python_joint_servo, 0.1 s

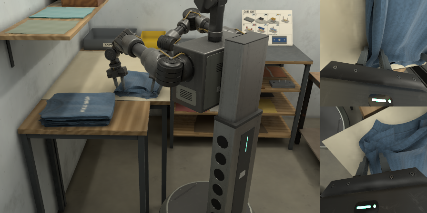R joints 103 8 -113 114 -56 -8 -111, 458 -17 19, 15 20 -97, 80 55 24, 31. L joints 99 -8 -142 42 -61 57 -91, 629 101 18, -22 -5 -97, -81 -55 22, 30. Torso joints 631. Base. Camera -837 1157 803, 65 -61 -45, -68 -73 0
right.servo_j([1.802, 0.143, -1.980, 1.991, -0.974, -0.131, -1.942])
right.gripper.move(0.031)
left.servo_j([1.728, -0.148, -2.487, 0.730, -1.068, 0.993, -1.585])
left.gripper.move(0.030)
torso.move(0.631)
base.move(0.000, 0.000, 0.000)

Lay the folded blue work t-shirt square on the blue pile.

right.servo_j([1.794, 0.151, -1.983, 2.003, -0.961, -0.173, -1.946])
right.gripper.move(0.027)
left.servo_j([1.712, -0.159, -2.521, 0.700, -1.051, 1.056, -1.590])
left.gripper.move(0.026)
